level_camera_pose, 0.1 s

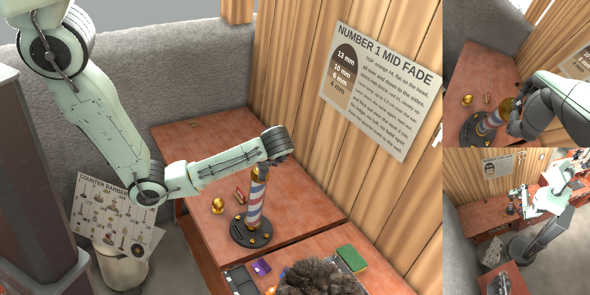R 167 775 823, 1 100 4, 17 -5 98, 16, tips 22 32 128, 23 80 130, 8 53 89, -13 48 80. Base. Camera 1836, 3 64 77, 100 -5 0
R542694456501600504517495598016t500500500i500500500m500500500r500500500 B500500500

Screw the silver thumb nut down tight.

R542694456501600504517496598013t500503500i500497500
